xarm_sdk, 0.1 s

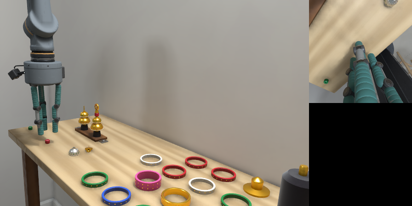R 384 -130 49, 0 0 -100, -9 -100 0, 32. Base. Camera 98 -906 309, 67 71 -22, 74 -68 4
arm.set_servo_cartesian([384.0, -130.0, 49.0, 179.9, -0.2, -4.9])
arm.set_gripper_position(212)
base.move(0.0, 0.0, 0.0)

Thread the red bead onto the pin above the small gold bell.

arm.set_servo_cartesian([384.1, -130.0, 44.7, 179.9, -0.2, -5.0])
base.move(0.0, -0.2, 0.0)
